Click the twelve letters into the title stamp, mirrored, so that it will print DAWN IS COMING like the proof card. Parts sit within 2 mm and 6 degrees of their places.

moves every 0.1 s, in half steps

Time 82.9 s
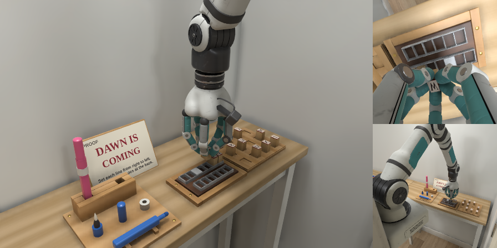C527 R511588391501600500414501551013t500485647i513496643m508509645r491513647l487495646e545445338

Rm492496499l493498500
Ri509497501m491496499l486495505
Ri516495506m490497498l483495506
Ri516495505m490496496r514479484l483494505
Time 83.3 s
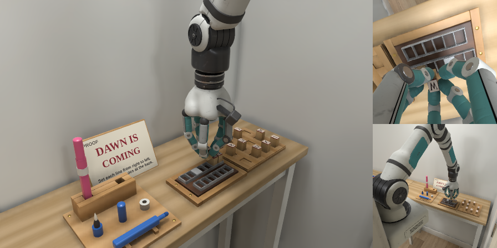C527 R511588391501600500414501551013t500485647i523493645m507509648r489513647l474491650e545445338

Ri517494505m490495495l482494504
Ri517494504m491495494l482494503
Ri518494503m493496495r516480484l482494502
Ri518494501m495498496l481494500
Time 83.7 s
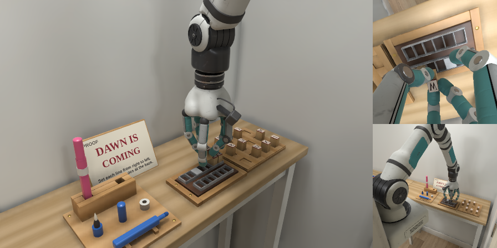C527 R511588391501600500414501551013t500485647i545486651m506509648r489513647l453484654e545445338

Ri518494500l481494499
Ri518494499m494497496l481494498
Ri518494497m493495494l482494496
hold
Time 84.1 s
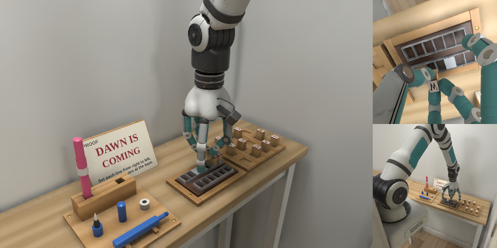C527 R511588391501600500414501551013t500485647i567479650m507510647r490513647l430477652e545445338

Ri515495496m498497499l486496495
Ri518494494m497496500l484495494
Ri517494494m494494499l482495493
Ri517494492m492495498r513478484l484495491
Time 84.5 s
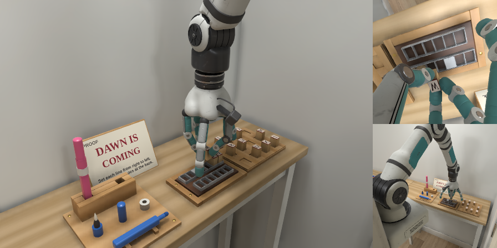C527 R511588391501600500414501551013t500485646i586472645m509509649r491514647l411471646e545445338

Ri517495491m489494495l488496492
Ri516495490m488494493l490497493
Ri514496490m489497494l487496490
Ri510496493m491500496l488496491
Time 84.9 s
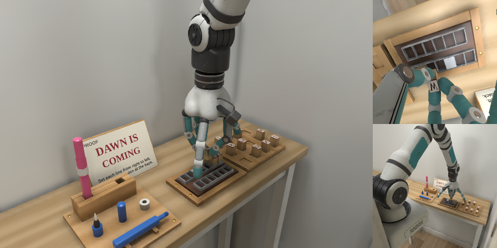C527 R511588391501600500414501551013t500485647i605466634m507509648r490513647l397467636e545445338

Ri506498495m491501496
hold
hold
R506512501502490502500
